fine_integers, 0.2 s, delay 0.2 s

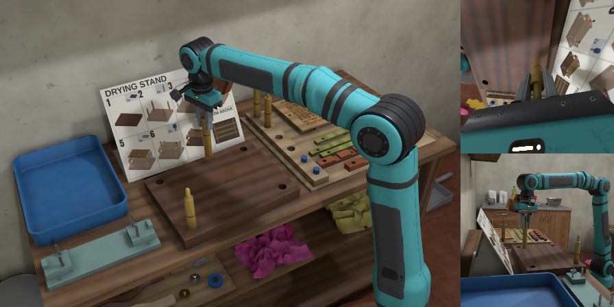R 711 221 191, 0 -1 -100, 95 32 0, 23. Base. Camera -347 675 975, 70 -35 -62, -48 -88 -4
71123,22149,19080,18265,25536,-90,2282,0,0,0

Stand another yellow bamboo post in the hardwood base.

70876,33020,18916,18292,25571,0,6,0,1,1
